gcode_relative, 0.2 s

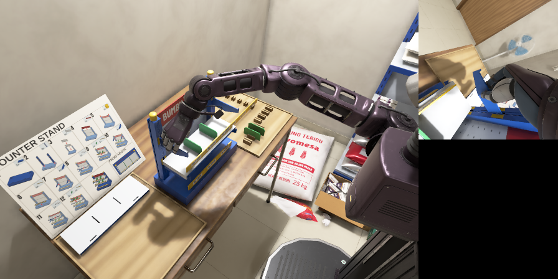R 628 88 251, 31 2 -95, -1 100 2, 0, tips 13 34 105, 18 47 106, 3 45 104, -10 43 103, -23 42 92. Base. Camera 291 555 873, 30 -63 -72, -90 -44 0

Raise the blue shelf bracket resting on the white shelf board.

G91 G1 X0.9 Y0.0 Z-0.8
